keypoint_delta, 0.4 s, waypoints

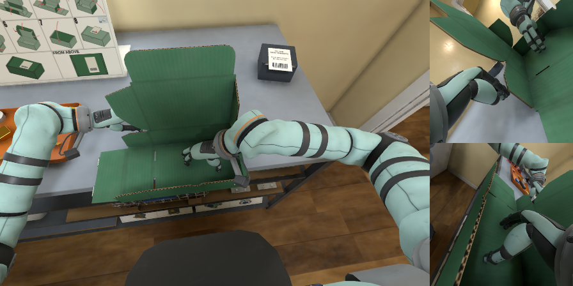R -21 469 204, -2 100 1, -97 -2 24, 70, tips 13 -2 104, 18 81 105, 4 80 105. L -206 451 309, 45 87 20, -80 49 -34, 0, tips 11 -40 102, 18 -39 104, 4 -39 104. Base. Head -8 50. Camera 1304, 2 86 50, 100 -2 0

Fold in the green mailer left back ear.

R498510501500498497509502494t502502501i500500500m500504502 L495496454489506494490508494t501500498i502500500m499499501 B500500500
